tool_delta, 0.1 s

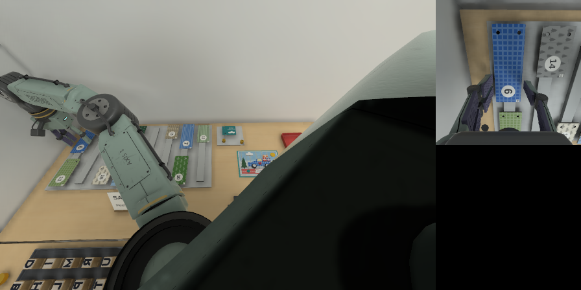R -598 485 394, 0 100 0, 100 0 2, 60. Base. Head -41 53. Camera 1326, 0 80 60, 100 0 0

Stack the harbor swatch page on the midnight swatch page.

R500500509
